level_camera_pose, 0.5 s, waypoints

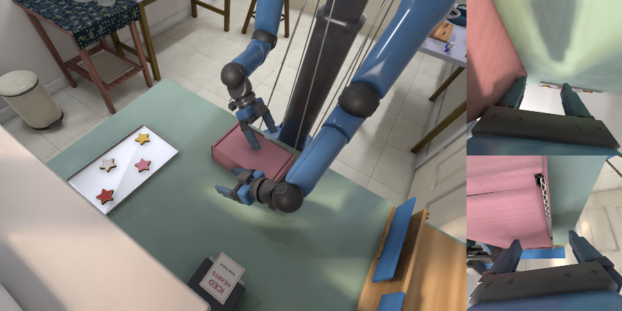R 136 637 509, 50 70 -51, 61 12 78, 94. L 17 678 366, -65 57 50, -62 0 -79, 70. Base. Camera 722, 4 83 56, 100 -5 0
R534659377550570449561512578094 L504669341435557550438500421070 B500500500

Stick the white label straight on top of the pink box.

R532648380551570451561511578094 L506662330432563538442486419070
